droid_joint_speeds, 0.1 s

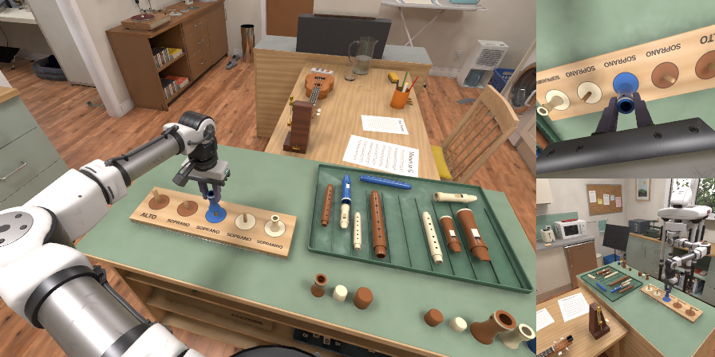R joints -67 94 95 94 -94 -84 -14, 750 186 108, 0 0 -100, 23 97 0, 26. Torso joints 678. Base. Camera 252 4 654, 72 3 -69, 5 -100 0

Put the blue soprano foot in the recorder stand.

[0.01, -0.11, 0.09, -0.02, 0.11, 0.08, 0.00, 1.00, -0.001, 0.000, 0.000, 0.00]
